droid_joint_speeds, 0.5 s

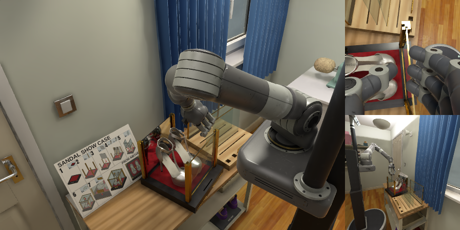R joints -69 57 -68 131 -128 -44 -13, 436 -58 1081, -5 -47 -88, -100 4 4, 14, tips 0 -20 176, 30 18 178, 0 17 178, -30 17 178. Torso joints 963. Base. Camera -90 733 1814, 54 -61 -57, -77 -64 -4

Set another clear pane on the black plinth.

[0.72, 0.05, 0.17, -0.27, 0.04, 0.17, -0.33, 0.91, 0.000, 0.000, 0.000, 0.000, 0.000, 0.000, 0.000, 0.000, 0.000, 0.000, 0.000, 0.000, 0.000, 0.000, 0.000, 0.000]
